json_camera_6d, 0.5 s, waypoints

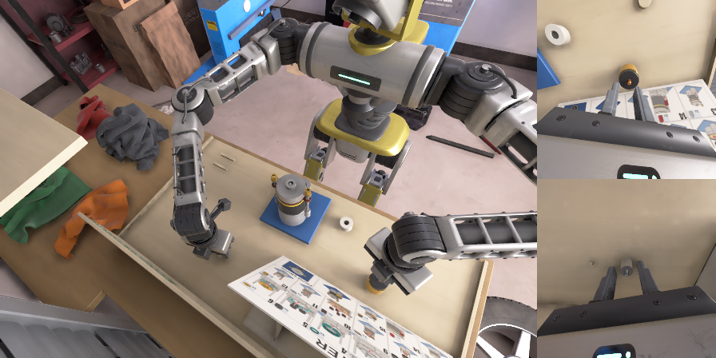R -134 195 731, 11 54 84, 95 20 -25, 36. L 249 204 589, 11 54 83, 54 68 -51, 25. Base. Camera 1586, -11 -54 -83
{"right": {"position": [-0.134, 0.195, 0.731], "rotation": [0.301, -0.820, 0.487, 0.947, 0.197, -0.253], "gripper": 0.036}, "left": {"position": [0.249, 0.204, 0.589], "rotation": [0.837, -0.501, 0.217, 0.536, 0.676, -0.506], "gripper": 0.025}, "base": [0.000, 0.000, 0.000]}

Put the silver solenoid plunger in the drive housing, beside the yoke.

{"right": {"position": [-0.134, 0.195, 0.731], "rotation": [0.297, -0.818, 0.492, 0.949, 0.197, -0.247], "gripper": 0.008}, "left": {"position": [0.249, 0.205, 0.589], "rotation": [0.837, -0.502, 0.217, 0.536, 0.676, -0.506], "gripper": 0.025}, "base": [0.000, 0.000, 0.001]}
